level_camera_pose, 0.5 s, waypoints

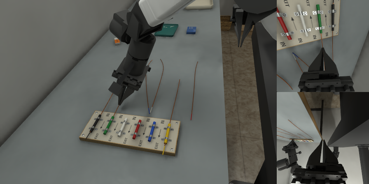R 299 334 642, -29 67 -69, 91 -3 -41, 4. L -88 385 457, -36 92 13, -89 -38 25, 1. Camera 1214, -6 61 79, 100 10 0
R575583410471567431591497459004 L478596364464592513411462525001

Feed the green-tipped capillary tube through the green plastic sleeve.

L475597356464592513411462525000
